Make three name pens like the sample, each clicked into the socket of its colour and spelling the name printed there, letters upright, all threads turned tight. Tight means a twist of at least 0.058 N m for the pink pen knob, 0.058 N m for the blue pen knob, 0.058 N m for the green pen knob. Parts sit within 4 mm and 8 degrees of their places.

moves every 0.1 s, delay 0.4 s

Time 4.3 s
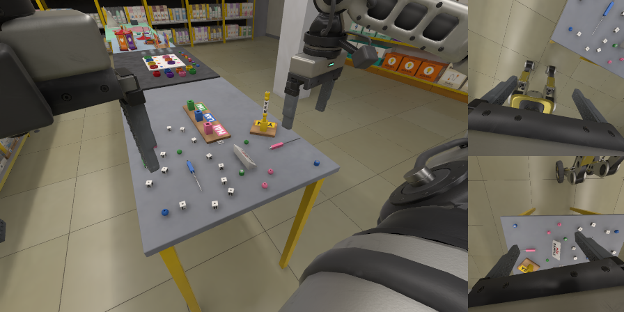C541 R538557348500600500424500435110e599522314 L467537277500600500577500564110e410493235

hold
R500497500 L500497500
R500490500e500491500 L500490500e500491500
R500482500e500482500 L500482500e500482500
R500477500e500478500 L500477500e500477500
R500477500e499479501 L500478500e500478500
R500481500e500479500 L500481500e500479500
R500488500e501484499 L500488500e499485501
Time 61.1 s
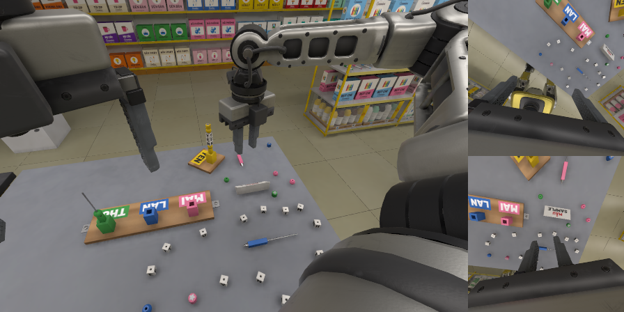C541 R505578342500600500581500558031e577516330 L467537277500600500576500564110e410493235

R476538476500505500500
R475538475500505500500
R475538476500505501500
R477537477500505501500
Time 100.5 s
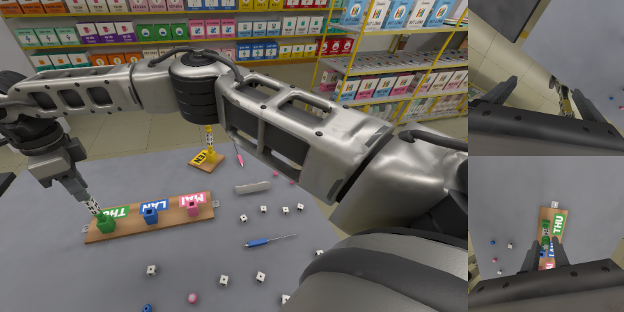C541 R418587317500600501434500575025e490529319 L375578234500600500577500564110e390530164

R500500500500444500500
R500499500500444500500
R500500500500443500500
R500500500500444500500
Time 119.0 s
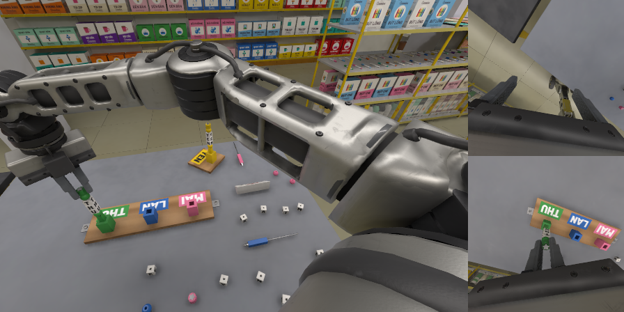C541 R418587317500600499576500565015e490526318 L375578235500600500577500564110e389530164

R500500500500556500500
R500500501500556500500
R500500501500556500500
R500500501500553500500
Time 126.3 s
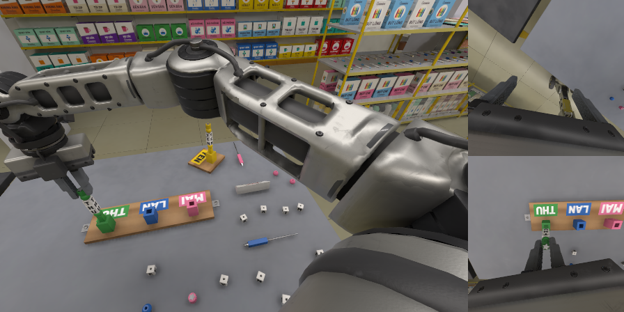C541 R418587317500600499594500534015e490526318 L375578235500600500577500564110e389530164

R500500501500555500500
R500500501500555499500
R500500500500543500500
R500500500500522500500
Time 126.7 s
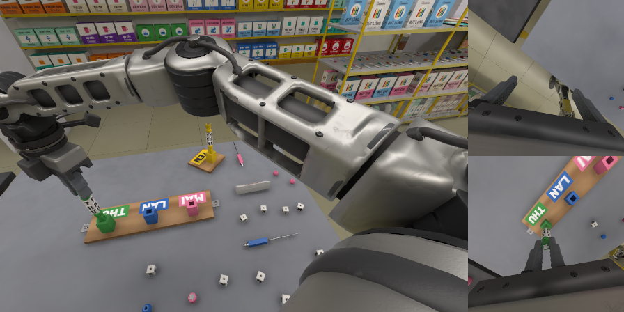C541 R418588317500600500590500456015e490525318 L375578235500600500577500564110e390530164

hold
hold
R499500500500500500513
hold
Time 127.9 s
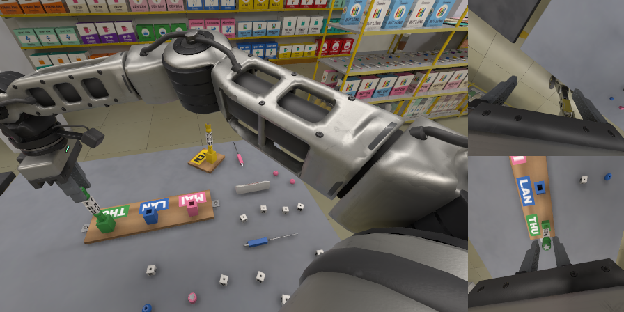C541 R418587317500600500532500405027e490523318 L375578234500600500577500564110e389530164

R529495545500500501500
R534500541500501503500
R539501534499501505500
R544500524497501507500
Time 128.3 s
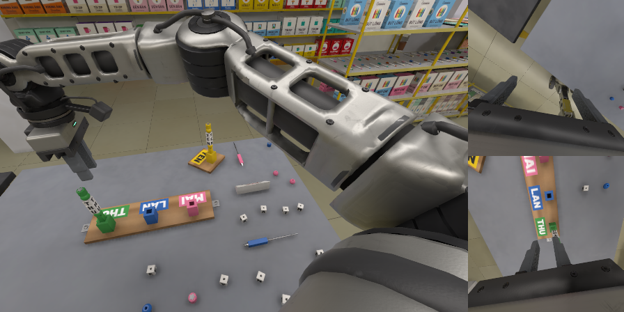C541 R423577327500600500532500405027e495518322 L375578235500600500577500564110e390530164

R547499513497501510500
R550499504497502512500
R551499498496502514500
R551499495495502514500
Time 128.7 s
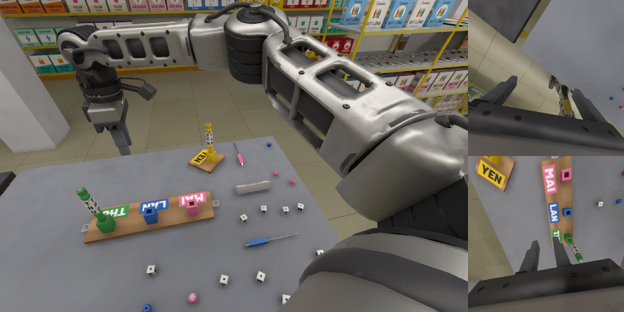C541 R437576344496600499531500405027e510518332 L375578234500600500577500564110e390530164

R550499495495502514500
R550499495496502514500
R551499495496501513500
R551499495496501513500
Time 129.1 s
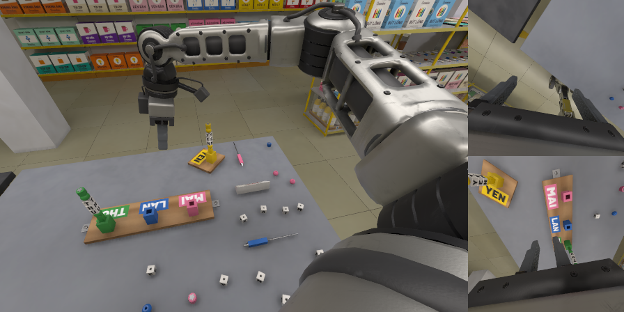C541 R458576348478597494528501404027e541519339 L375578234500600500577500564110e389530164

R550500495496502514500
R549506491497502513500
R546513485497501511500
R539522479497501508500
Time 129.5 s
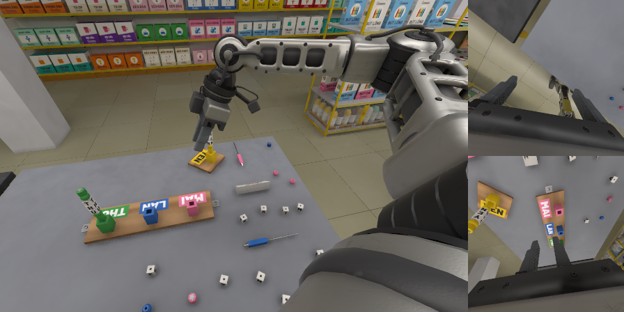C541 R479575346458590489526500403027e572526334 L375578234500600500577500564110e389530164

R530531474498501505500
R522537470
R517539468e515503474
R514540467500500500500e511502479
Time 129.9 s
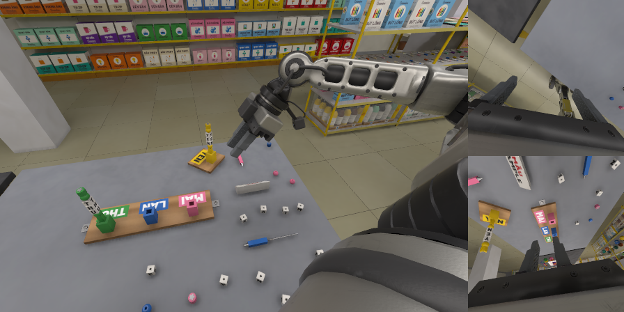C541 R500578342441580486523501403027e597534317 L375578234500600500577500564110e389530164

R513541467e509500482
R513541468
R513540470
R511539474
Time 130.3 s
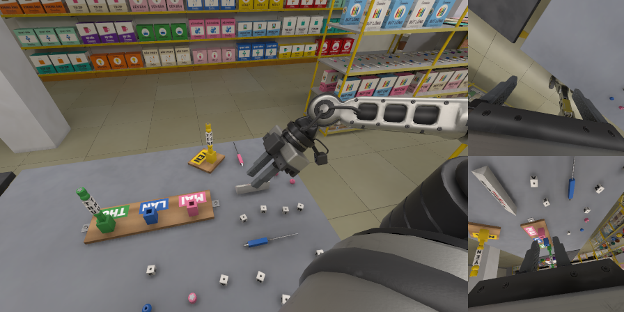C541 R511593330438577486523500403027e607536303 L375578234500600500577500564110e390530164

R508536481e494494515
R505529490e490495522
R502521497e490498520
R500511500e493501512
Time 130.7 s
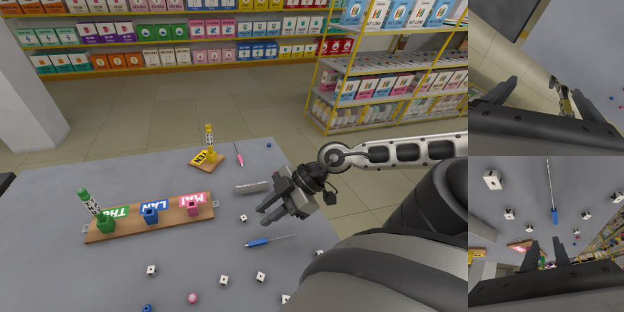C541 R516608318437576486522500403027e610536298 L375579235500600500577500564110e389530164

R500504501
hold
hold
R500499500500500500473
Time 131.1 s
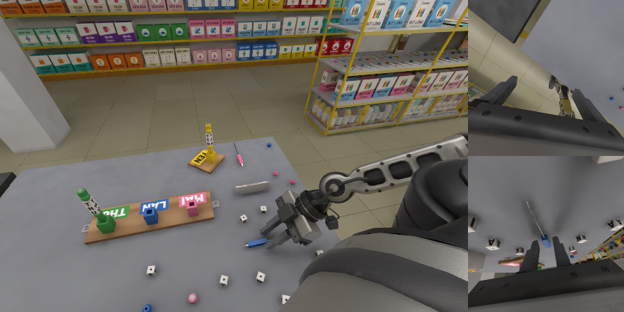C541 R519623311437577486523500403027e606534305 L375579234500600500577500564110e390530164

hold
hold
hold
R499499500500499500500
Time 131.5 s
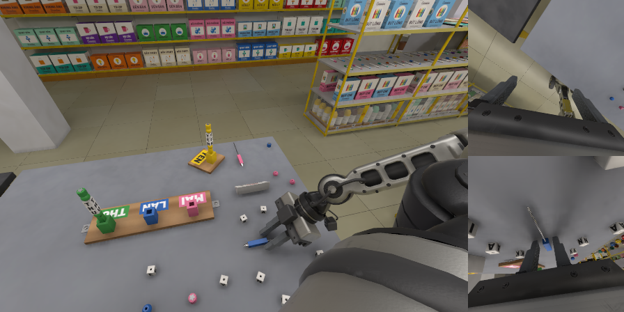C541 R519624311437577486522500403027e606534306 L375579234500600500577500564110e390530164

R495491500500497497500
R490483500501494494500
R486484500503490491500
R482488501504488489500
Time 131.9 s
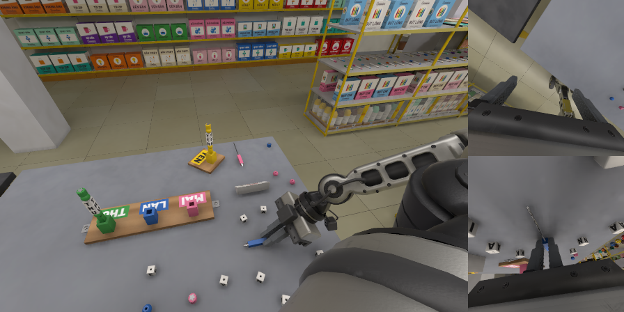C541 R519624311437577486523500403011e606534306 L375579234500600500577500564110e390530164

R481492502504487488500
R481493502505487488500
R480494502506487488500
R480495502507487488500
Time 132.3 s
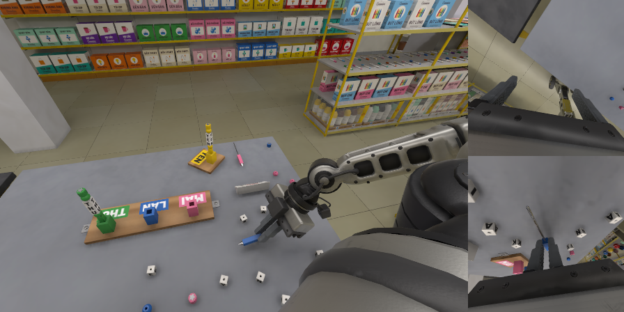C541 R514618311447583481534500406011e604534308 L375579235500600500577500564110e389530164

R480495503507487489500
R480494504508487489500
R480494504508487489500
R480494504508486490500
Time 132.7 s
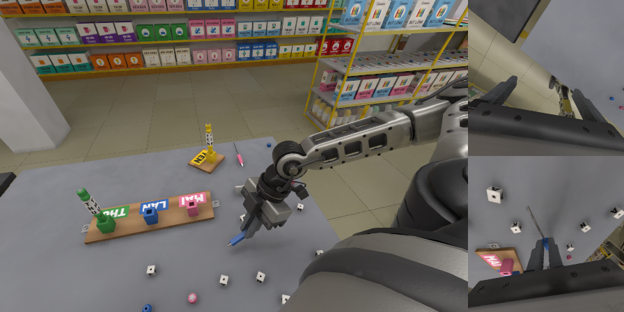C541 R507616312464591480549500413011e593537321 L375579234500600500577500564110e389530164

R480494504509486491500
R480494504510487491500e453493516
R480494504510487491500
R480493505510487492500
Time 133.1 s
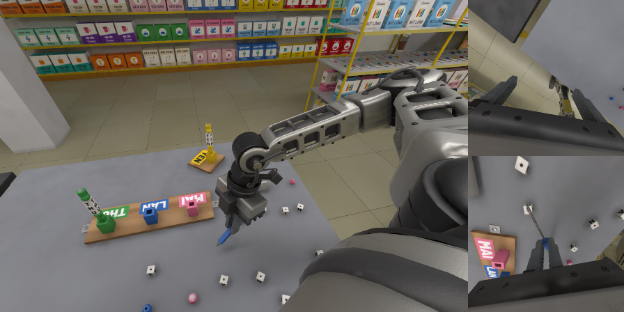C541 R498613313486598487567500426011e575538333 L375579234500600500577500564110e390530164

R479493505511487493500
R478493505512486493500
R478493505512486493500
R479493505512487494500
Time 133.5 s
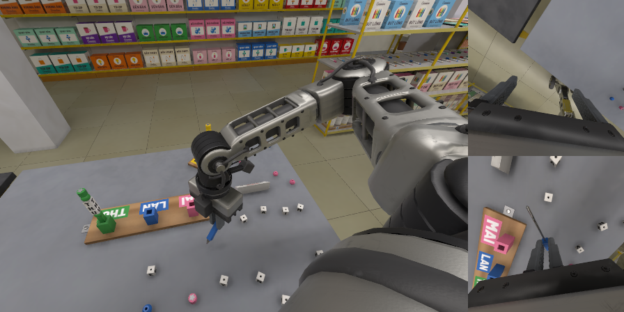C541 R490611315499600499579500439011e556536339 L375579235500600500577500564110e390530164

R478493505512487495500
R477493505512487496500
R477492506513486496500
R477492506513486497500
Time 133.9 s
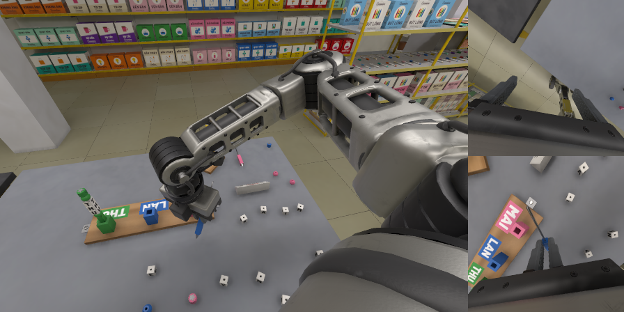C541 R479607317508598519591500458011e537534341 L375579234500600500577500564110e390530164

R477492505513487497500
R476492505513487498500e472490489
R475491506513487499500
R475491505513486499500
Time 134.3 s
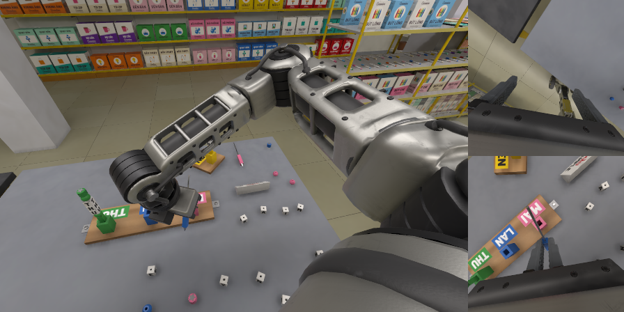C541 R470604319509592539597500478011e522531338 L375579234500600500577500564110e390530164

R476491505513486500500
R475492505514487501500
R475492505514487502500
R476493504512487502500
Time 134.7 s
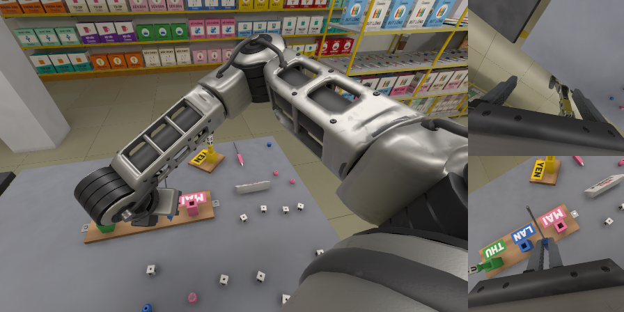C541 R459600321501582557600500497011e511527333 L375578234500600500577500564110e390530164

R482500502508491501500
R490507501505495501500
R496507500
R499503500
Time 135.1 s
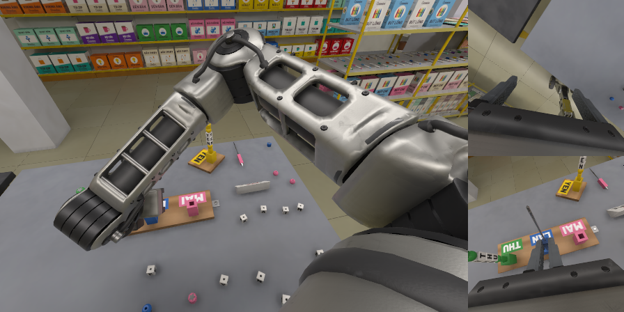C541 R448597323487569571599500517011e502525328 L375578235500600500577500564110e390530164

hold
hold
R501504500499500498500
R501507500497500496500
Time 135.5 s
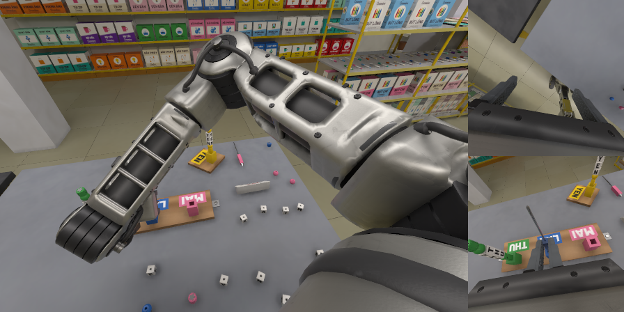C541 R444598323482564574597500524011e499526326 L375578234500600500577500564110e390530164

R500508500496500496500
R499508501497500496500
R499507501
R499506500
R499504500
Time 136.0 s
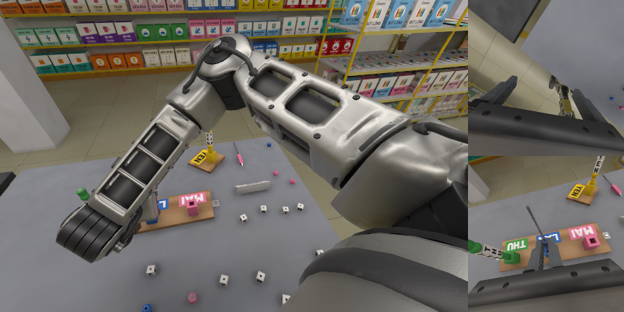C541 R445600323483566573597498524011e499526326 L375578234500600500577500564110e389530164

R498505501
R497505502
R497506502
R500507501501500504500
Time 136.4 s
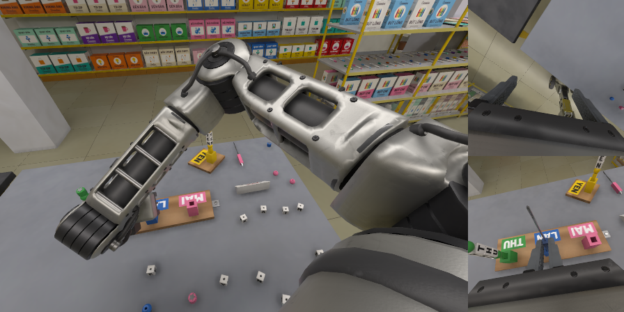C541 R444602324486568572597495524011e498528326 L375578235500600500577500564110e389530164

R502508500502499507500e501503501
R502508500501499506500e501501501
Re500502500
hold
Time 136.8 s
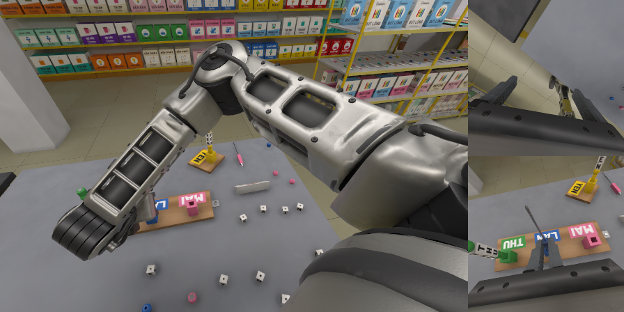C541 R444602324487568572597494524011e497528326 L375578235500600500577500564110e389530164

hold
hold
hold
R500505500
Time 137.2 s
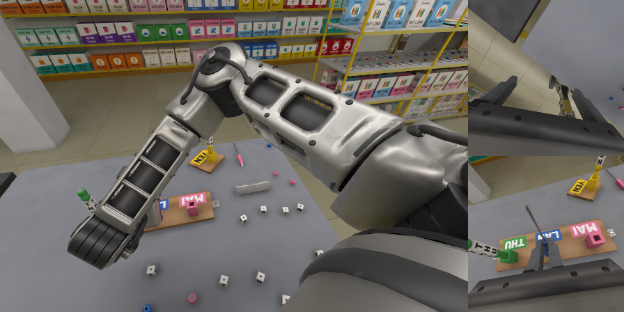C541 R444605323481565573597500524011e497529325 L375579234500600500577500564110e390530164

R501511499
R503517498499500499500
R505519496498500498500
R507518494497500497500
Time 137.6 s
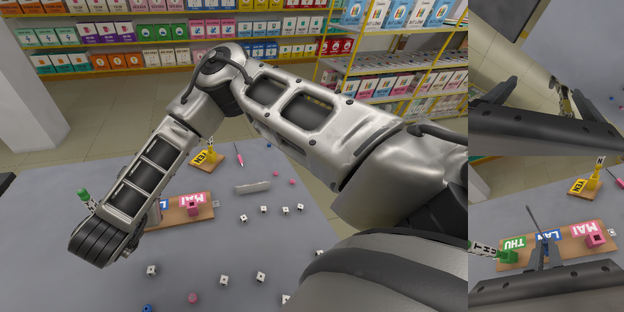C541 R444605324482565573597500524011e498529325 L375579234500600500577500564110e390530164

R508518493496500496500
R509519492
hold
hold
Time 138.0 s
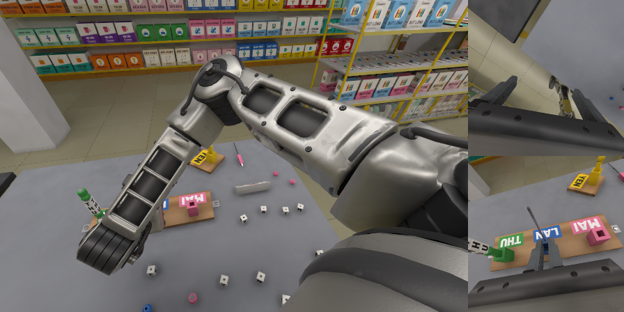C541 R445610323481565574597500524011e497533325 L375579235500600500577500564110e390531164

R509518493493500495500
hold
hold
R504508497496500498500
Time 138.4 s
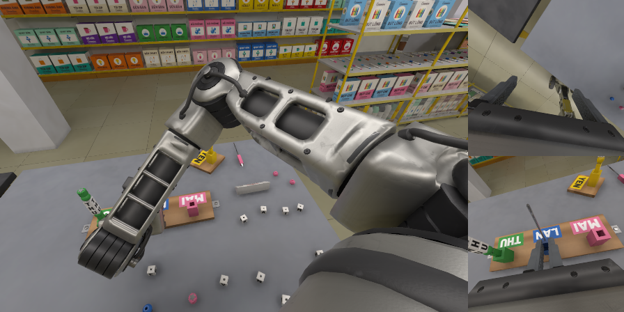C541 R445610323481563575597500525011e496534325 L375579235500600500577500564110e389530164

R499500501498500500500
R499498502499501500500
R499498502
hold
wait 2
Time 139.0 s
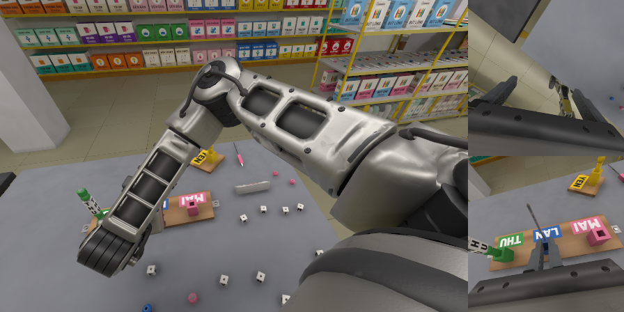C541 R445610323481564574597500525011e496533325 L375579234500600500577500564110e390530164

R499498502500500501520
hold
hold
hold
R501495494
